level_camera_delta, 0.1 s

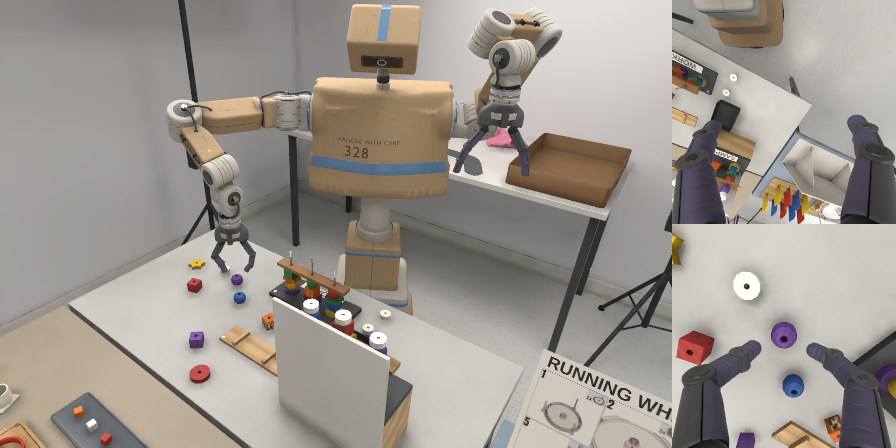R -282 772 1101, 0 100 0, 100 0 6, 47, tips 0 -32 146, 0 31 147. L 350 392 951, 0 100 -3, 100 0 -10, 126, tips 0 75 146, 0 -74 147. Base. Camera 1630, 1 49 87, 100 -1 0

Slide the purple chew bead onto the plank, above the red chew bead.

R499505500500500500499i500500500 L500500500 B500500500
